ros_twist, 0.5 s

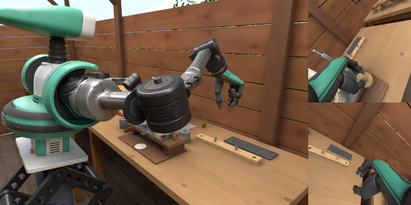R 509 -371 311, 0 0 -100, 98 -22 0, 31, tips 15 23 124, 24 70 126, 6 70 125, -10 40 66, -22 39 60. L 409 -103 176, 1 -1 -100, -86 51 -1, 14, tips 15 -32 124, 24 -61 125, 6 -60 125, -10 -42 56, -22 -42 51. Base. Camera -154 -842 553, 57 77 -28, 80 -60 -3

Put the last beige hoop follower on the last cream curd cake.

right_twist: {linear: {x: 0.000, y: 0.000, z: 0.000}, angular: {x: 0.00, y: 0.00, z: 0.00}}
right_gripper: {position: 0.031}
right_thumb: {thumb_x: 0.000, thumb_y: 0.000, thumb_z: 0.000}
right_index: {index_x: 0.000, index_y: 0.000, index_z: 0.000}
right_middle: {middle_x: 0.000, middle_y: 0.000, middle_z: 0.000}
right_ring: {ring_x: 0.000, ring_y: 0.000, ring_z: 0.000}
right_little: {little_x: 0.000, little_y: 0.000, little_z: 0.000}
left_twist: {linear: {x: 0.106, y: 0.118, z: 0.057}, angular: {x: 0.01, y: 0.01, z: -0.13}}
left_gripper: {position: 0.000}
left_thumb: {thumb_x: 0.000, thumb_y: 0.000, thumb_z: 0.000}
left_index: {index_x: 0.000, index_y: 0.000, index_z: 0.000}
left_middle: {middle_x: 0.000, middle_y: 0.000, middle_z: 0.000}
left_ring: {ring_x: 0.000, ring_y: 0.000, ring_z: 0.000}
left_little: {little_x: 0.000, little_y: 0.000, little_z: 0.000}
cmd_vel: {linear: {x: 0.000, y: 0.000}, angular: {z: 0.000}}
